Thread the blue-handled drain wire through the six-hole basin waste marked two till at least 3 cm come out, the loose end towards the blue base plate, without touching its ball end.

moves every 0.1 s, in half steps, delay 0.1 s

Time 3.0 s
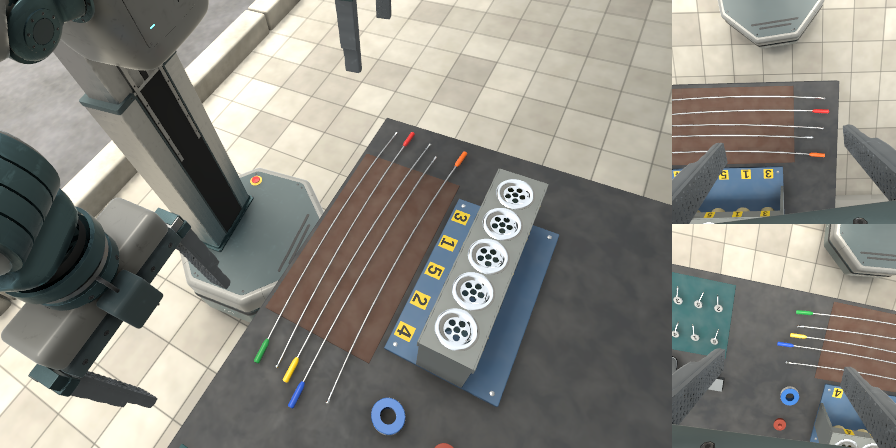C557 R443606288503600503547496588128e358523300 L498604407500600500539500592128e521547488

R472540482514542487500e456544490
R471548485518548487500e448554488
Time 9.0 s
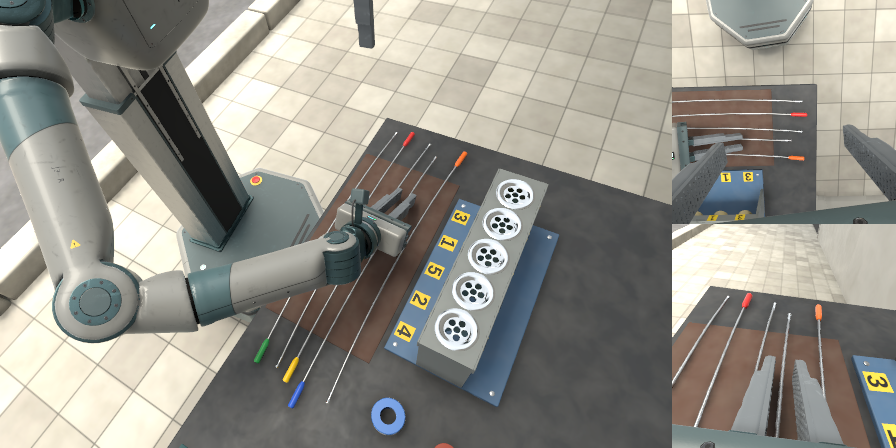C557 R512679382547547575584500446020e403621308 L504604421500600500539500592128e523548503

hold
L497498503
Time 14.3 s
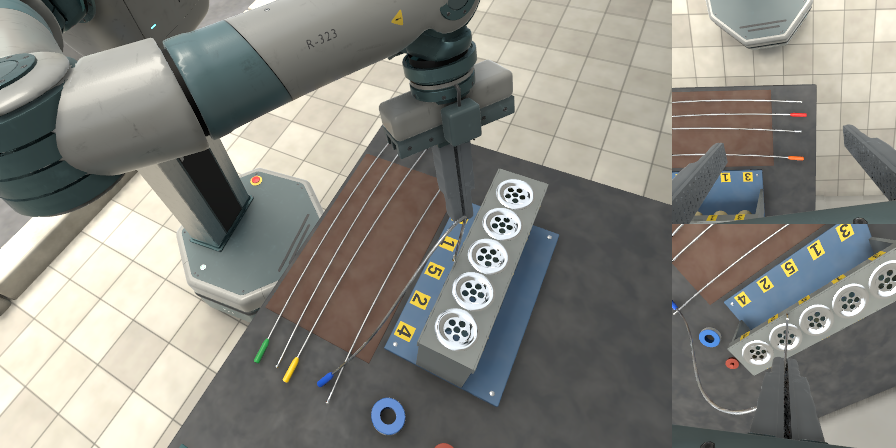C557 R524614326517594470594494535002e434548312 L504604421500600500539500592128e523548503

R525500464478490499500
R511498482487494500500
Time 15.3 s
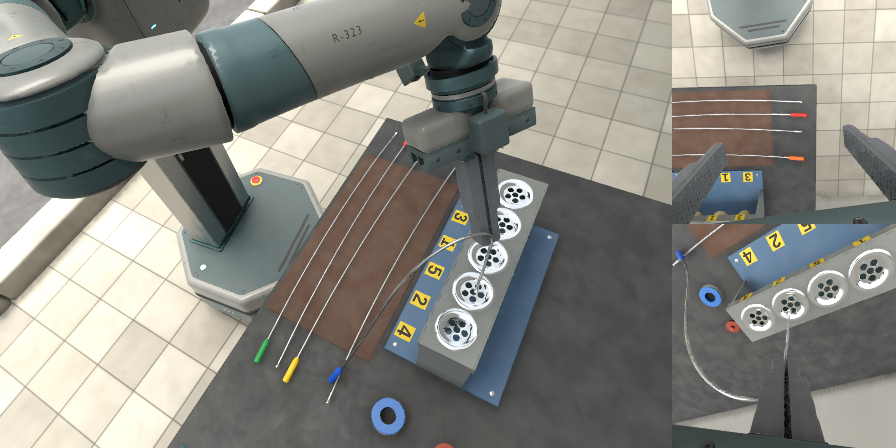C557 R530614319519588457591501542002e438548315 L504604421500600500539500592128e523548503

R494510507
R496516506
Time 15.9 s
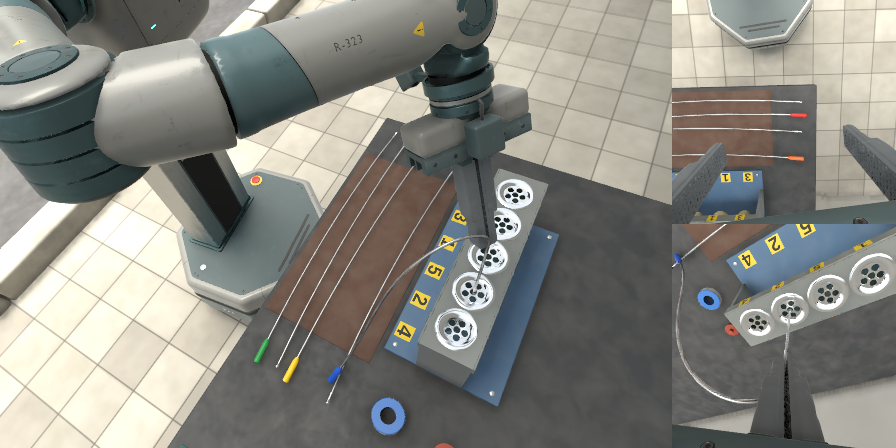C557 R530617319519588457591501542002e438549315 L504604421500600500539500592128e523548503

R498542501
R500558500e510530502
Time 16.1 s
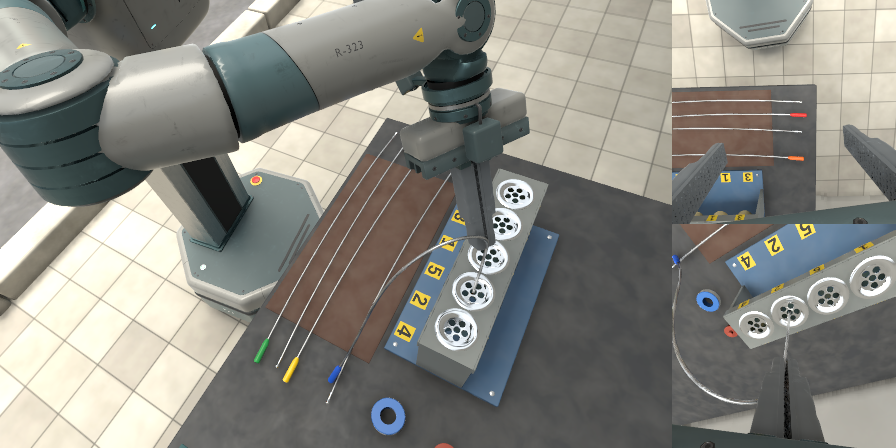C557 R530620319519588457591501542002e439551315 L504604421500600500539500592128e523548503

R500570500e512536503
R500580500e512544503
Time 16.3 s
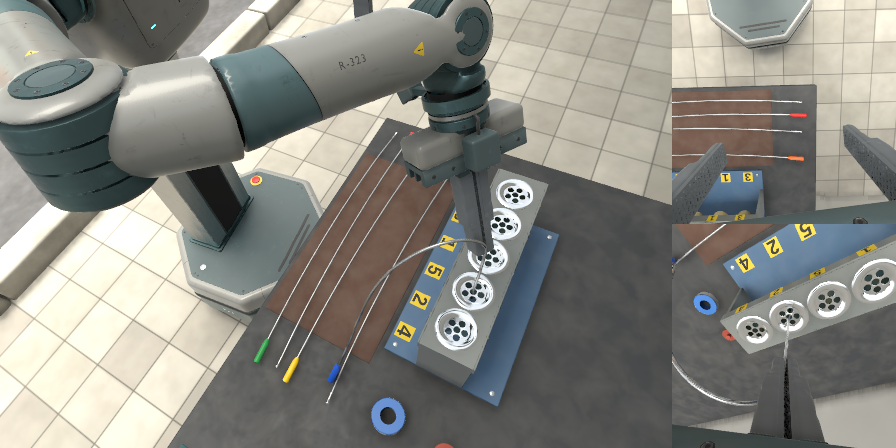C557 R530623319519588457591501542002e439553315 L504604421500600500539500592128e523548503

R500582500e516548506
R500582500e511548504
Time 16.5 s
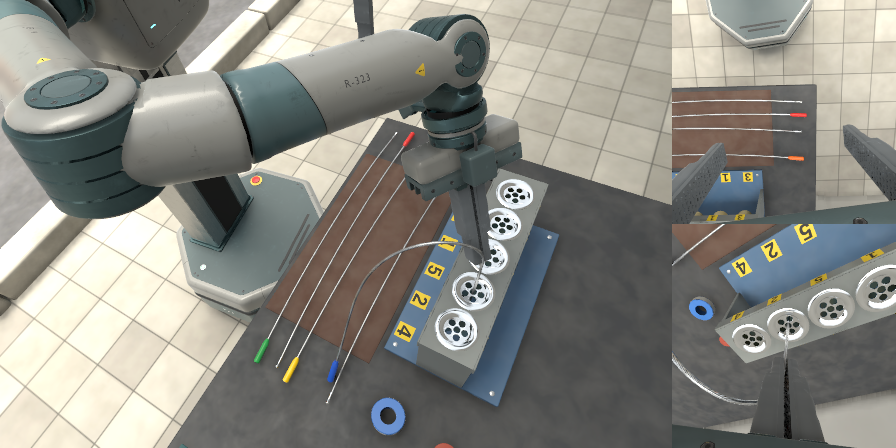C557 R530630319519588457591501542002e440555315 L504604421500600500539500592128e523548503

R500580500e511546506
R500568500
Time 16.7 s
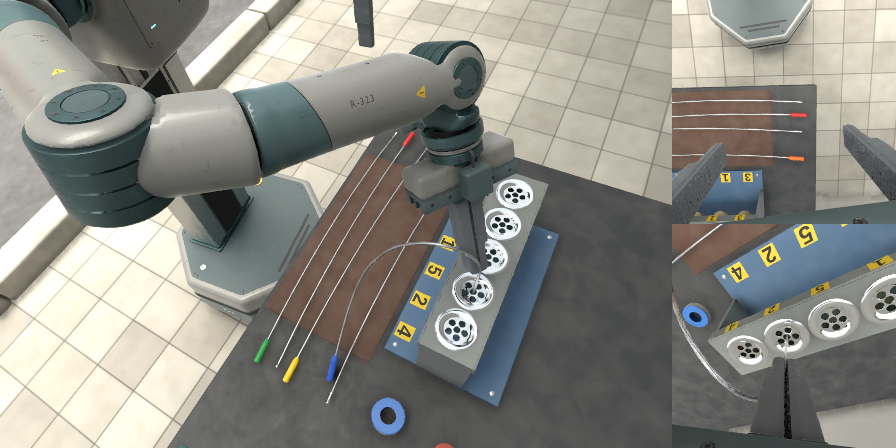C557 R530637319519588457591501542002e440559315 L504604421500600500539500592128e523548503

R499550503
R499528503
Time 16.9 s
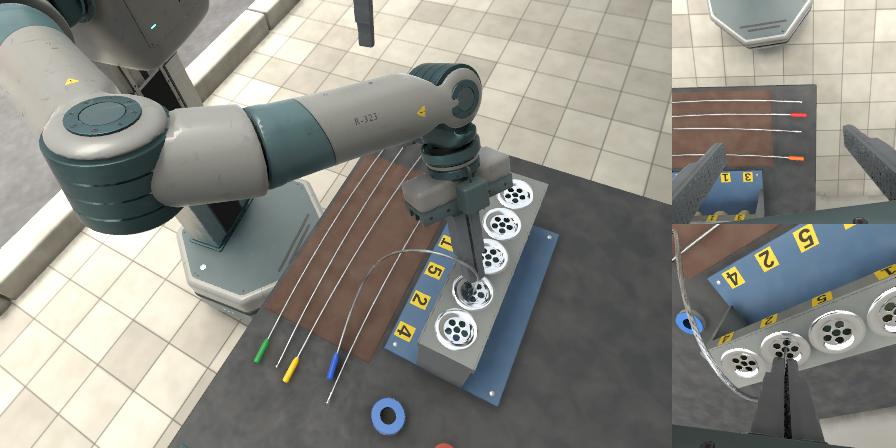C557 R530644319519588457591501542002e441564315 L504604421500600500539500592128e523548503

hold
hold
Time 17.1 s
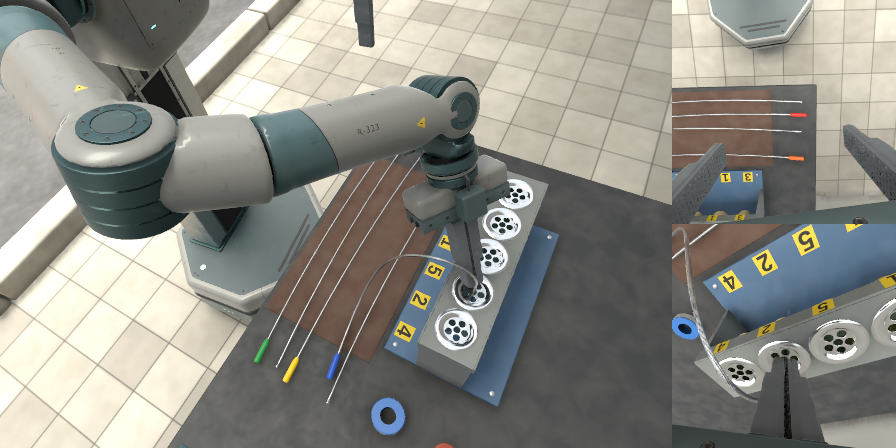C557 R530646319519588457591501542002e441564315 L504604421500600500539500592128e523548503

hold
hold
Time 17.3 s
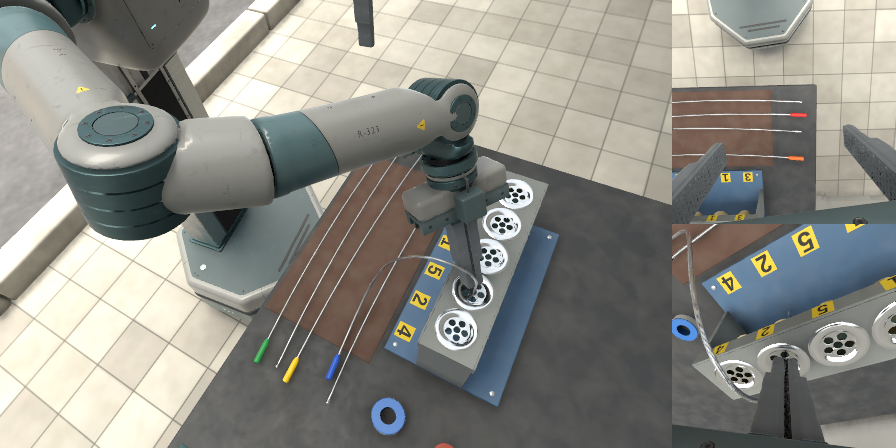C557 R530647319519588457591500542002e441565315 L504604421500600500539500592128e523548503

hold
hold
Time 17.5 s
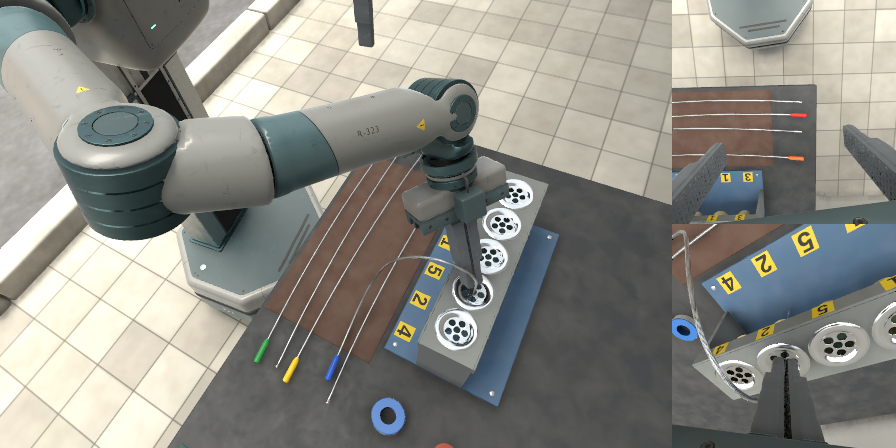C557 R530647319519588457591500542002e441565315 L504604421500600500539500592128e523548503

hold
R498498501500500500514
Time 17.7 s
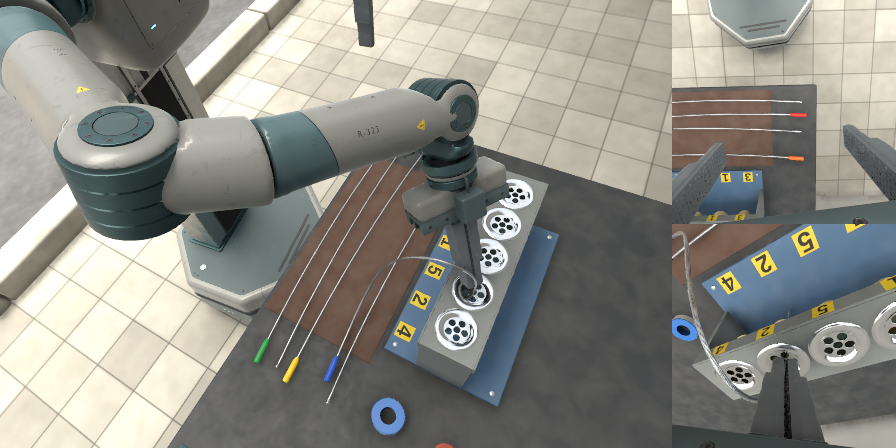C557 R530647319519588457591500542002e441565315 L504604421500600500539500592128e523548503

hold
hold
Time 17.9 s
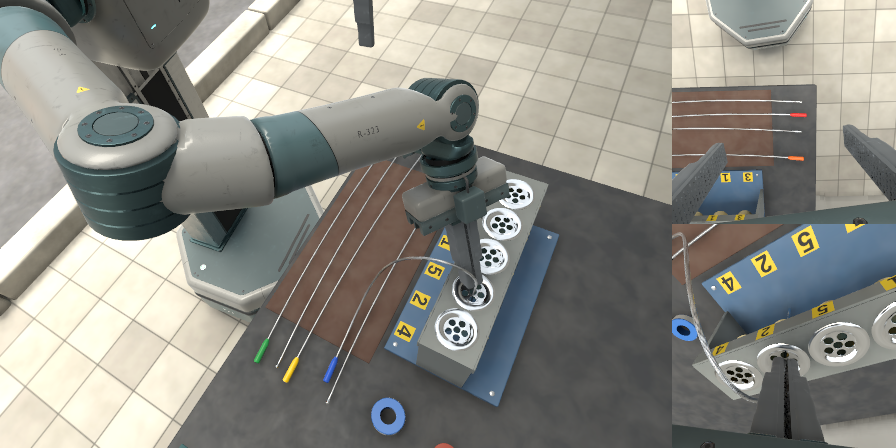C557 R530647319519588457591501542016e441565315 L504604421500600500539500592128e523548503

hold
hold
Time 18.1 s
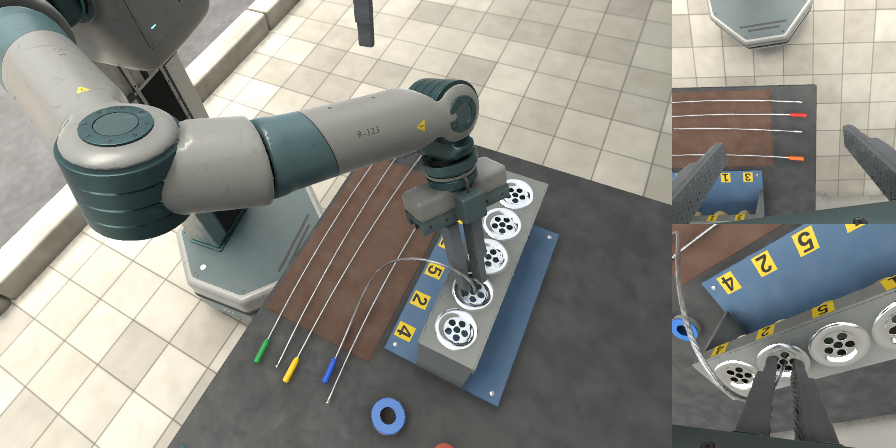C557 R530647319519588457591500542016e441565315 L504604421500600500539500592128e523548503

R495494509
R489490520
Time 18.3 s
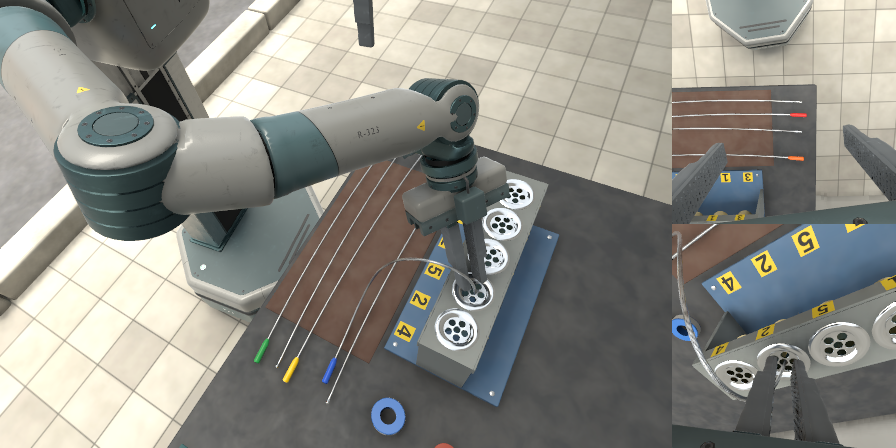C557 R530647319519588457591500542016e441565315 L504604421500600500539500592128e523548503

R483484534
R475480547500498500500
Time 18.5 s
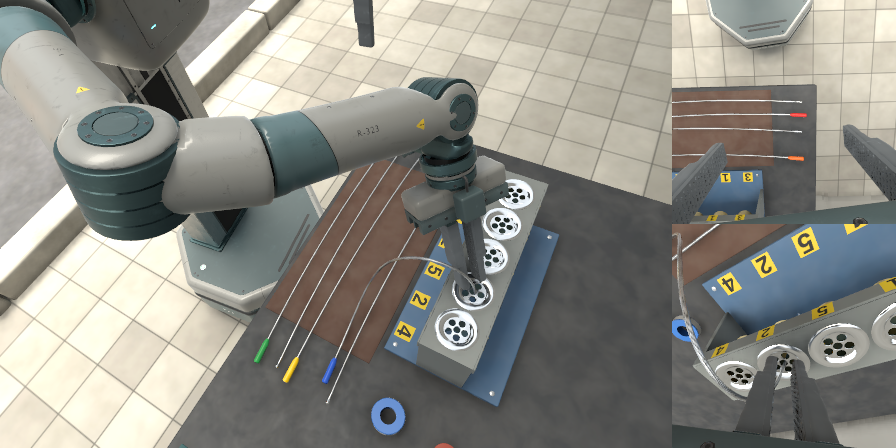C557 R530647320519588457591501542016e441565315 L504604421500600500539500592128e523548503

R462474552497490497500
R449468556494482496500
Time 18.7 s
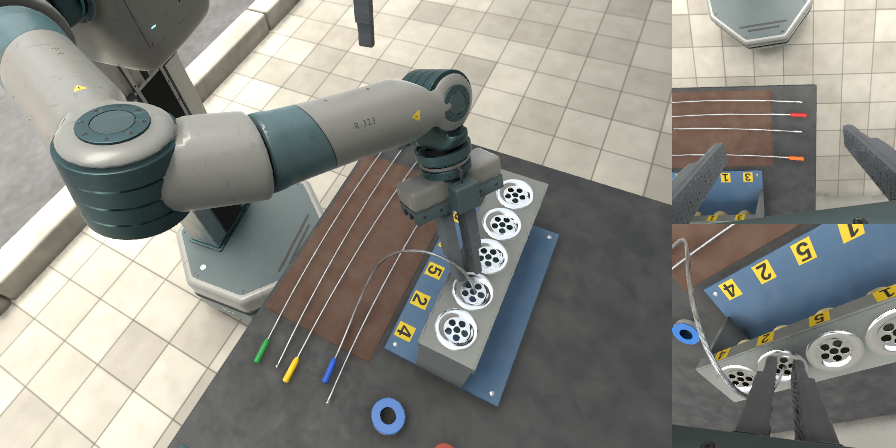C557 R528645323520588457591500542016e441564315 L504604421500600500539500592128e523548503

R432464558490470493500e460472470
R417460560490462492540e448470462
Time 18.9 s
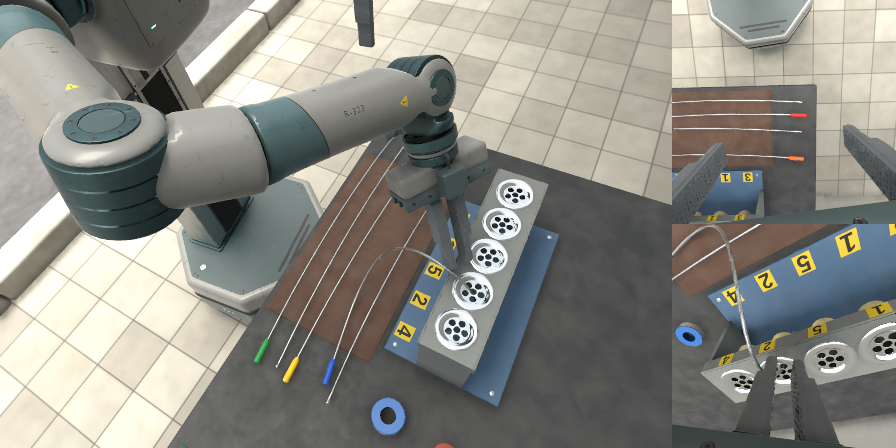C557 R525643327522587456589500546016e439562314 L504604421500600500539500592128e523548503

R413460560490460492540e442468461
R415462559490460492540
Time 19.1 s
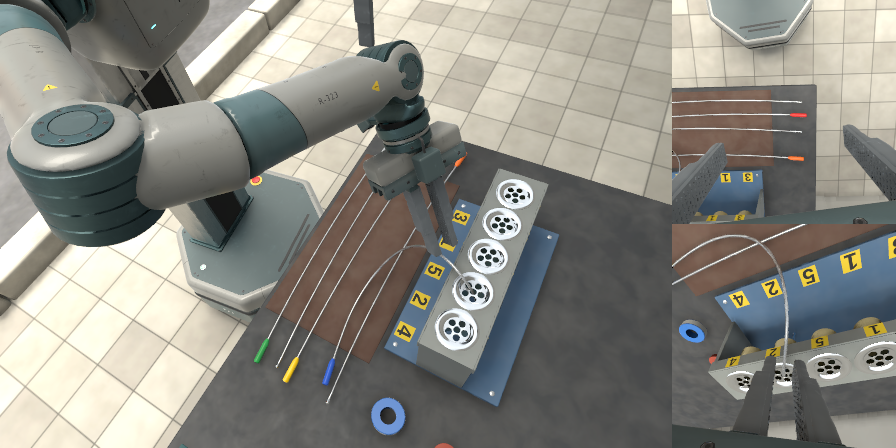C557 R517639333531585456582499557049e433558309 L504604421500600500539500592128e523548503

R430470548491468495540
R449478537494476496540
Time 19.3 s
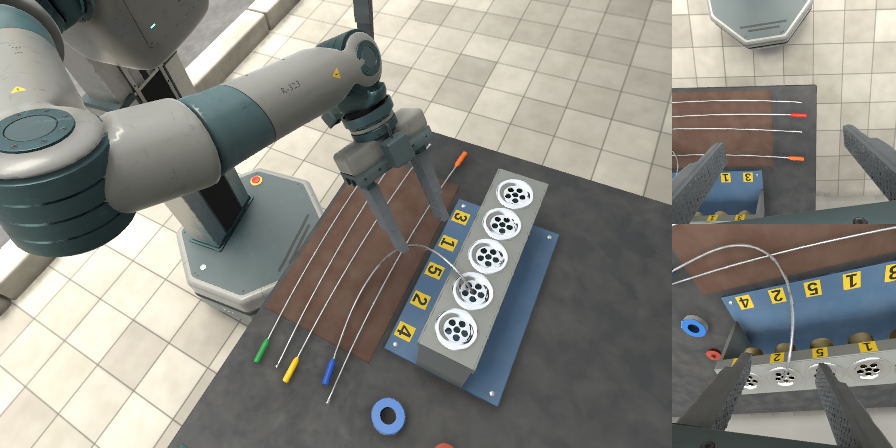C557 R512637337536583457577499563074e430557307 L504604421500600500539500592128e523548503

R470486520496486500532
R485492511
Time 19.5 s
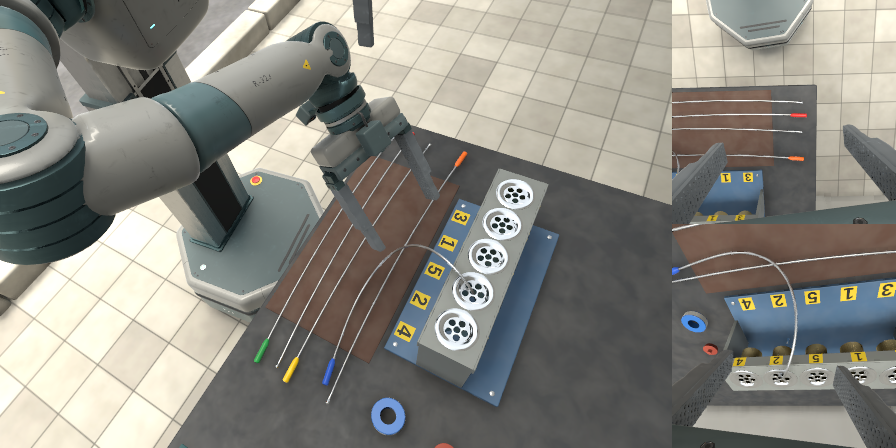C557 R507635340541581459572499570114e427556306 L504604421500600500539500592128e523548503

hold
R497498503500500500500
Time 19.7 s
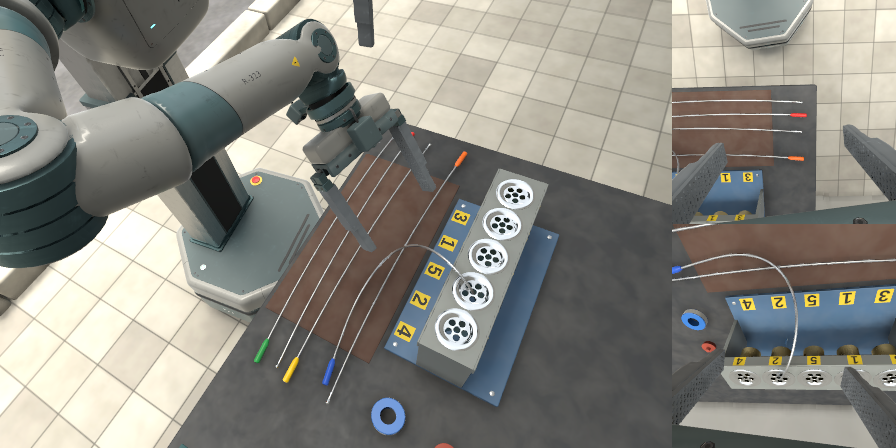C557 R506634341542581459570500572128e426556305 L504604421500600500539500592128e523548503

hold
hold
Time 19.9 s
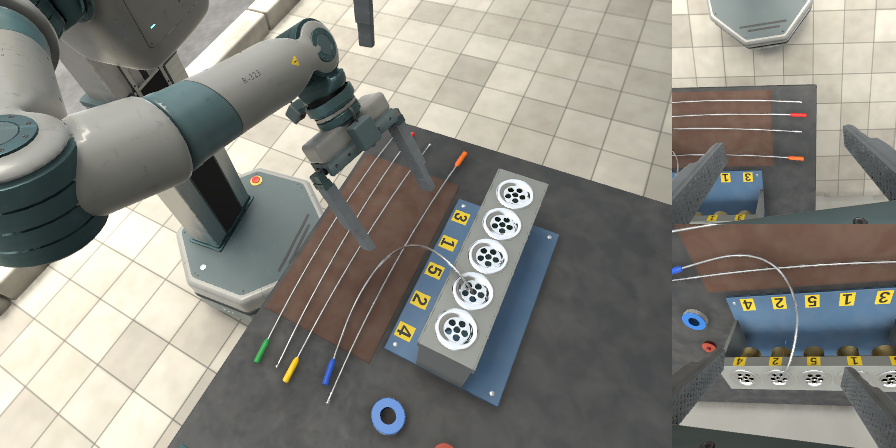C557 R506634341542581459570500572128e426556305 L504604421500600500539500592128e523548503

hold
hold
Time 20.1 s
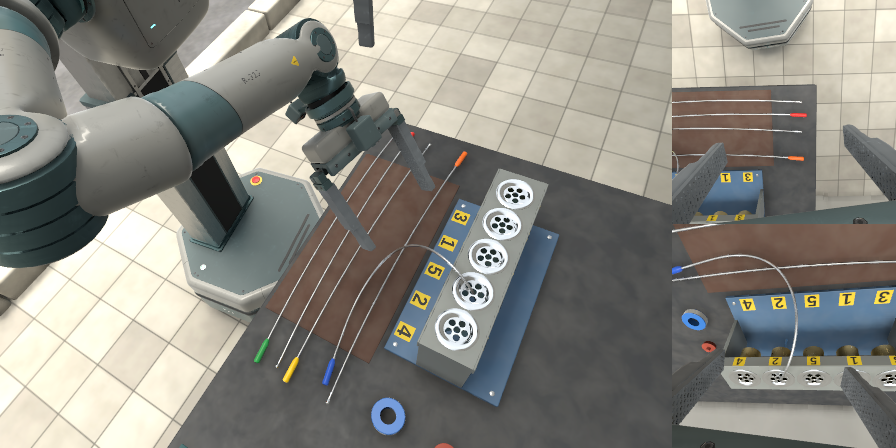C557 R505634341542581459570500572128e426556305 L504604421500600500539500592128e523548503

hold
hold
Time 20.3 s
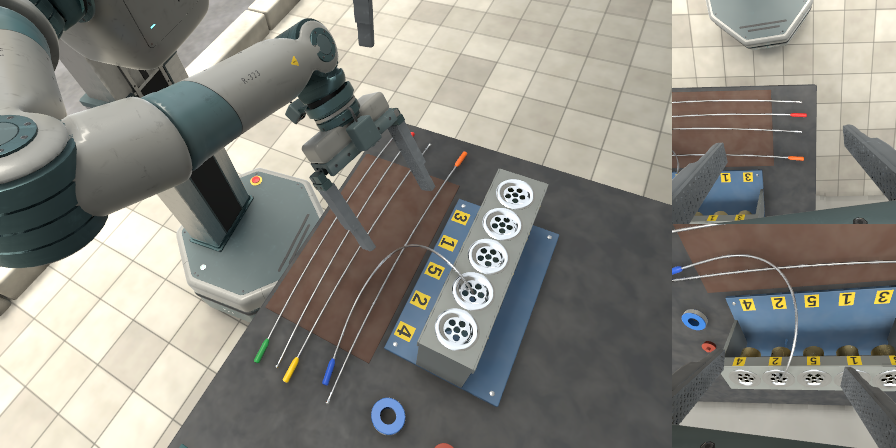C557 R505634341542581459570500572128e426556305 L504604421500600500539500592128e523548503

hold
hold
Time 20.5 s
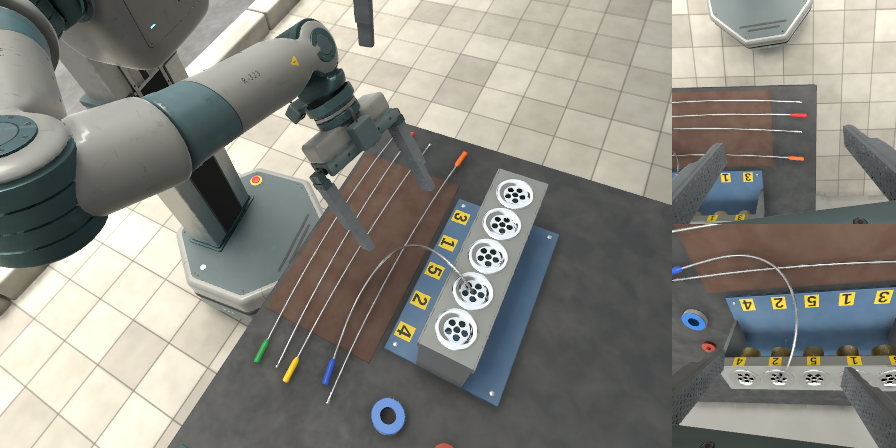C557 R505634341542581459570500572128e426556305 L504604421500600500539500592128e523548503

done
